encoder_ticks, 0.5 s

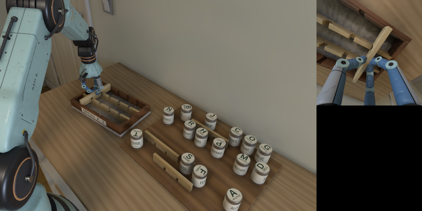R joints -44 46 80 -5 52 -52, 426 414 67, 1 -1 -100, -15 99 -1, 3, tips 0 -15 146, 5 5 144, -4 5 145. Torso joints 317. Base. Camera 26 -410 678, 54 57 -62, 73 -69 1
1546,2567,2955,1993,2638,1459,3,0,-15,146,5,5,144,-4,5,145,317,0,0,2048

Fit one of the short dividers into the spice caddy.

1545,2575,2952,1989,2635,1462,23,0,10,131,-20,-12,121,22,-13,120,317,0,0,2048
